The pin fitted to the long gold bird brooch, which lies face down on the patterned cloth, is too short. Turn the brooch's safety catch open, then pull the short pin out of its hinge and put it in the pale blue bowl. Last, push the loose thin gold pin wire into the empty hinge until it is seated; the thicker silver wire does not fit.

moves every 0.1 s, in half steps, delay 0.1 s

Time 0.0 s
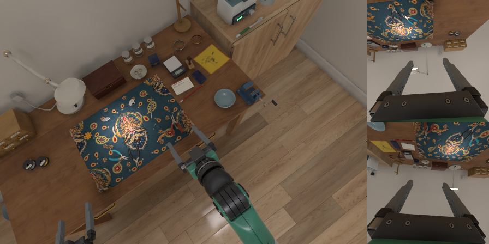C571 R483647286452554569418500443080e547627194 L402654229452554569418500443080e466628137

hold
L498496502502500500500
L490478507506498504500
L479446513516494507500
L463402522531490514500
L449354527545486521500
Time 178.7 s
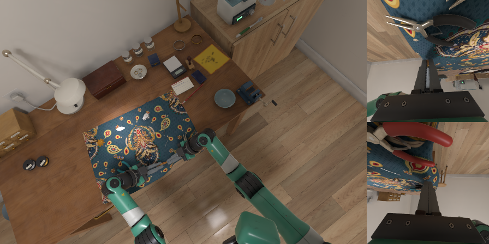C571 R459731275430564469540500408000e542697249 L451731272559571539445500584006e452689203

hold
hold
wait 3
R492496496
R490496495
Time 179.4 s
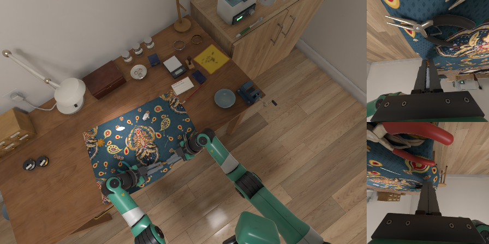C571 R459731275430564469540500408000e542696249 L451731272559571539445500584006e452689203

hold
R488496495
hold
R490496495
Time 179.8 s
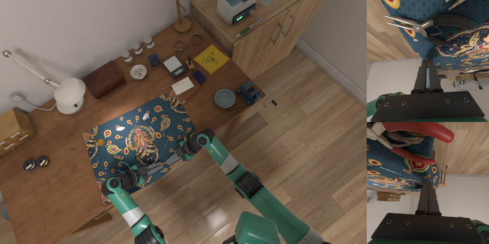C571 R458730275430564469540500408000e541696249 L451731272559571539445500584006e452689203

hold
hold
hold
R492498496
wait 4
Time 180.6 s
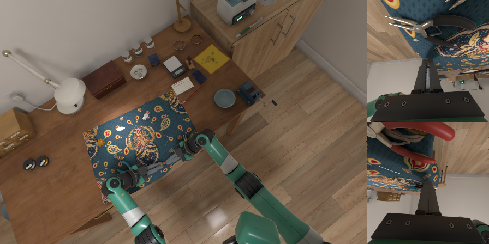C571 R458730275430564470540500408000e541696249 L451731272559571538445500584006e452689203

R490496497
R490496495
R488496495
hold
hold
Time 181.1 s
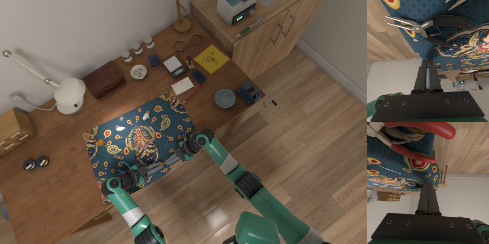C571 R458730275430564470540500408000e541696249 L451731272559571539445500584006e452689203

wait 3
R496498498
R500500500
R504502502
R506502502
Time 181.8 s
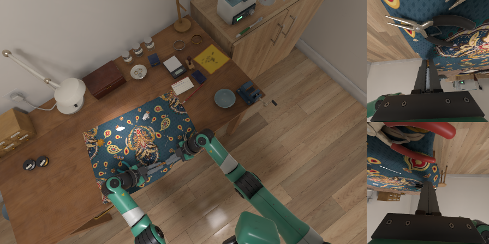C571 R458730275430564469540500408000e541696249 L451731272559571539445500584006e452689203

R504502502
R504502502
hold
hold
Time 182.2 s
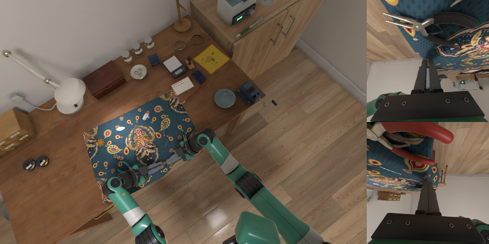C571 R459730275429564469540500408000e542697249 L452731272559571538446500584006e452690203

hold
hold
hold
R500502500500500500510
hold
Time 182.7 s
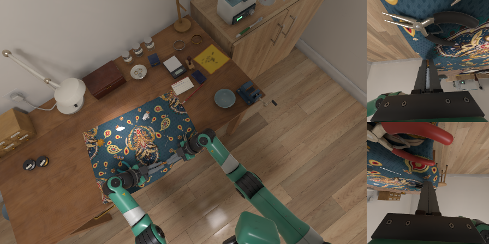C571 R459730275429563469540500408000e542697249 L452731273559571538446500584006e452690203

hold
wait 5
R502500502
R506502504
R508502504
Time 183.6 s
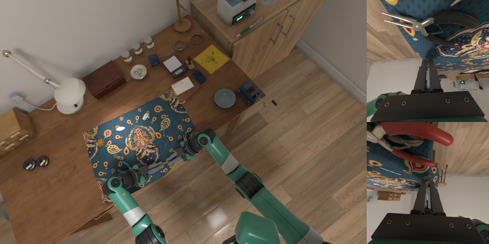C571 R459730275429563469540500408010e542697249 L452731273559571538445500584006e452690203

R508502504
hold
hold
hold
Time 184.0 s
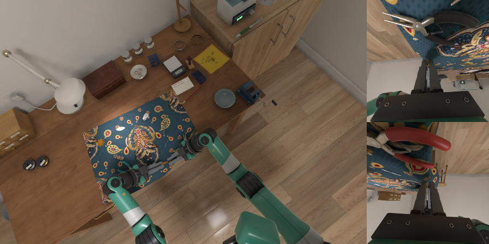C571 R460731276429563469540500408010e543698249 L452731273559571538446500584006e452690203

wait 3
R500502500
R498506500498500502500
hold
hold
R500502500
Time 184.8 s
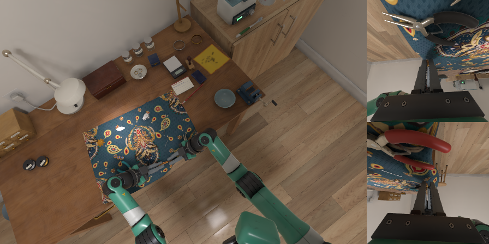C571 R460731276429563469540500408010e543698250 L452731273559571538446500584006e452690203

hold
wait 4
R500500498
hold
hold
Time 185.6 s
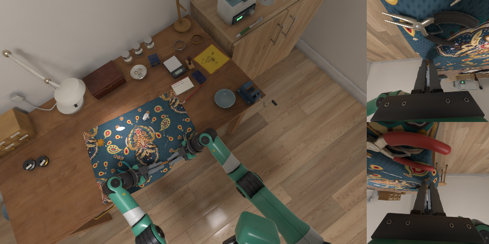C571 R460732276428562469540500408010e543698250 L452731273559571538446500584006e452690203

hold
hold
R500500500500500500490
hold
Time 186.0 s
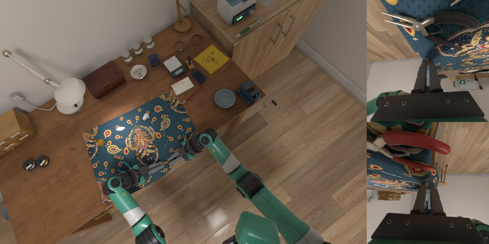C571 R460732275428562469540500408010e543699249 L452731273559571538446500584006e452690203

hold
hold
hold
hold
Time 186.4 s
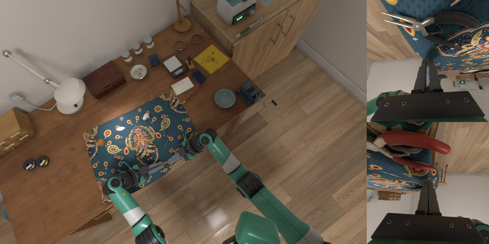C571 R460732275428562469540500408000e543699249 L452731273559571539445500584006e452690203

hold
R498500500
hold
hold
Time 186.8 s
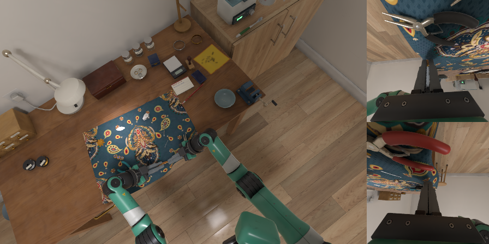C571 R460732275428562469540500408000e543699249 L452731273559571539445500584006e452690203

L502500500500502500500
L502500500
hold
hold
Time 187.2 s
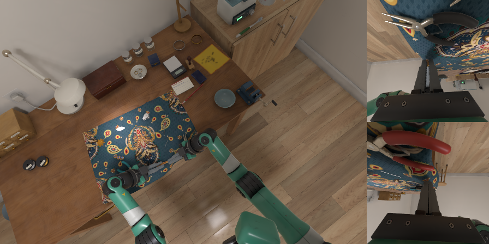C571 R460732275428562469540500408000e543698249 L452731273559571538446500584006e452690203

hold
R498502500
hold
hold
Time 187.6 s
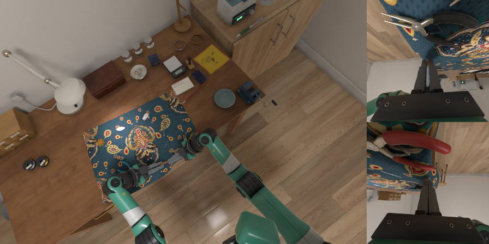C571 R460732275428562469540500408000e543698249 L452731273559571538446500584006e452689203

hold
hold
hold
hold
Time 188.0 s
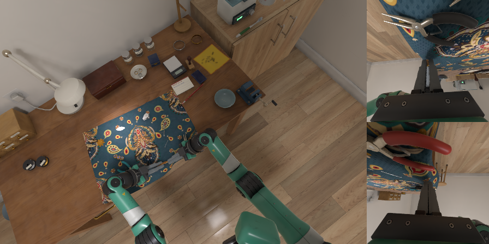C571 R460732275428562469540500408000e543698250 L452731273559571538446500584006e452689203

R500502500
R502502502
hold
R504502502
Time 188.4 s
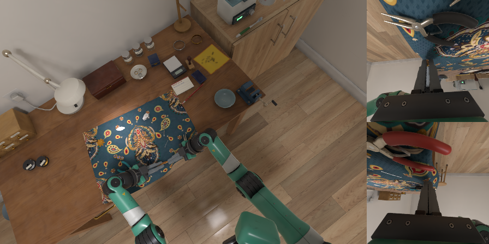C571 R460732276428562469540500408000e543698250 L452731273559571538446500584006e452689203

R504504502
hold
hold
hold
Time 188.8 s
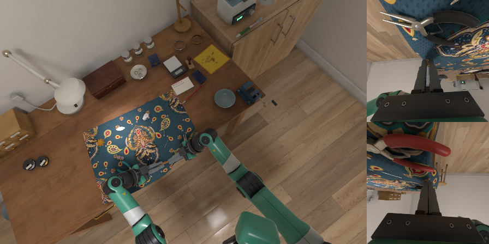C571 R460732276428562469540500408000e543699250 L452731273559571538446500584006e453690203

R502502502
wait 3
R500500500500500500500
R500500498
hold
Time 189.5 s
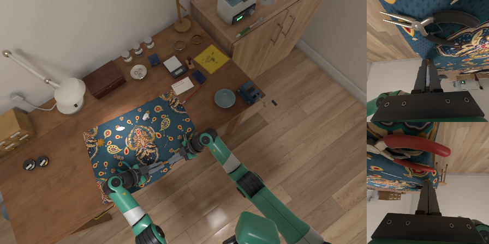C571 R460732276428562469540500408000e543699250 L452731273559571538446500584006e453690203

R500500498500500502500
R498500498
hold
hold
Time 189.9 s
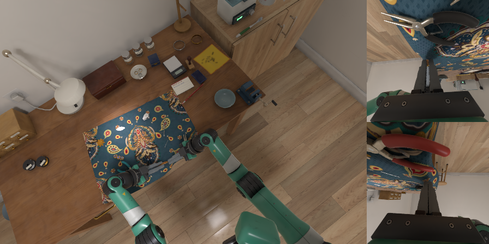C571 R460732275427561469539500408000e543699249 L452731273559571538446500584006e452689203

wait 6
R498502500
hold
hold
hold
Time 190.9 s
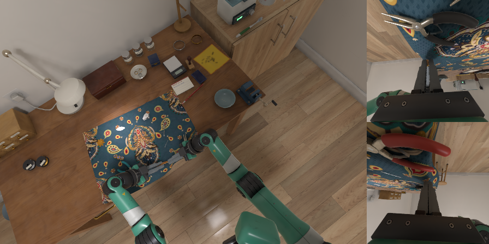C571 R460732275427561469539500408000e543699249 L452731273559571538446500584006e452689203

hold
hold
hold
R500502500
hold
hold
hold
R498502500
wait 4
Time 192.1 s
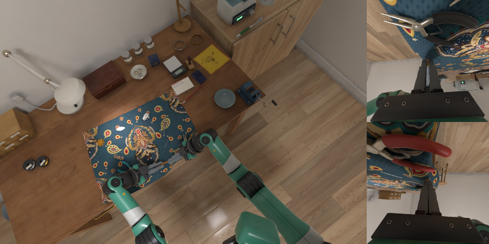C571 R460732276427561469540500408000e543699249 L452731273559571538446500584006e452689203

hold
R498502502
hold
hold
R498502502
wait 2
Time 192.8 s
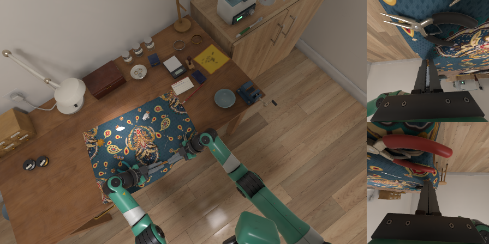C571 R460732276427561468540500408000e543698250 L452731273559571538446500584006e452689203

hold
hold
hold
hold
R500500500500502498500
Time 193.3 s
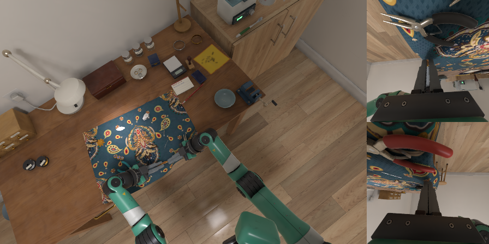C571 R460732276427561468540500408000e543698250 L452731273559571539445500584006e452689203

hold
R502498498502504498500
hold
hold
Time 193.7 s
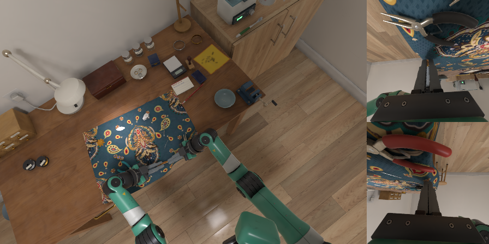C571 R460732276427561469539500408000e543699249 L452731273559571538446500584006e452689203

R500500498500502498500
R500498498
hold
R500498498500502500500
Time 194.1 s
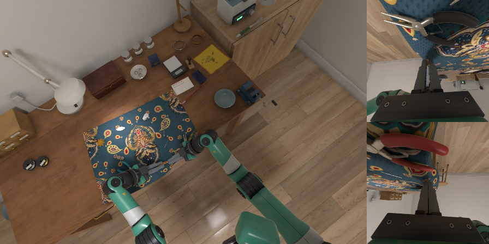C571 R460732275428562470538500407000e543701249 L452731273559571538446500584006e452689203

hold
hold
hold
hold
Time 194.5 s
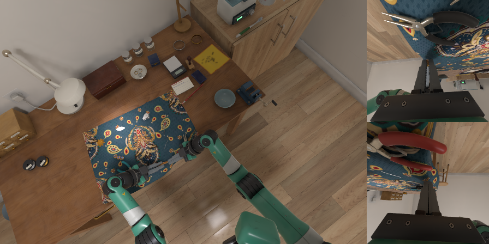C571 R460732275427562471537500407000e544701248 L452731273560571538446500584006e452689203

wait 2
R498500498
hold
R496500498
hold
R496498498
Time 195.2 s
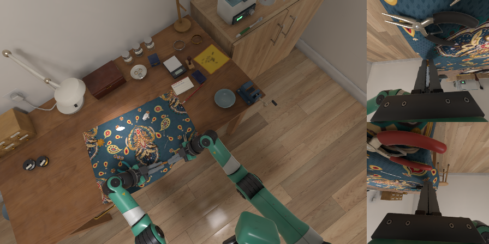C571 R460732275427562471537500407000e544701248 L452731272559571538446500584006e452689203

hold
hold
hold
hold
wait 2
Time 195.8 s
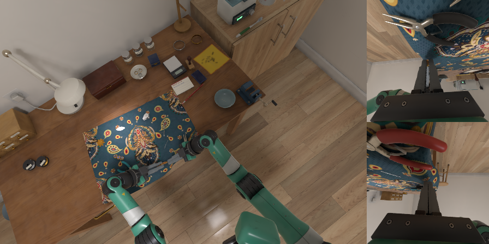C571 R460732275427562471537500407000e543701248 L452731272559571538446500584006e452689203

R496500498500498500500
R496500498502498498500
hold
R498498498502498496500
hold
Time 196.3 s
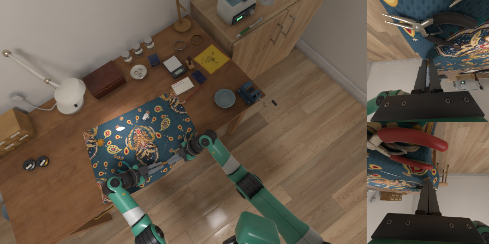C571 R460732275428563471537500407000e543700248 L452731272559571538446500584006e452689203

hold
R498500498500500500500
hold
hold
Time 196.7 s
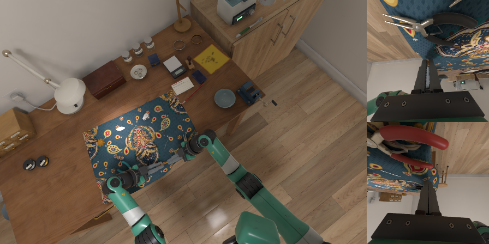C571 R460731275429564471538500407000e542699249 L452731272559571538446500584006e452689203

hold
hold
hold
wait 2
R498500498500500502500
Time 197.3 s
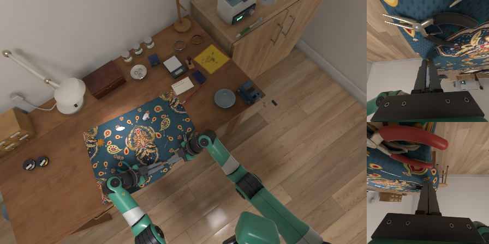C571 R460731275429564471538500407000e543700248 L452731272559571538446500584006e452689203

R500502498
hold
hold
hold
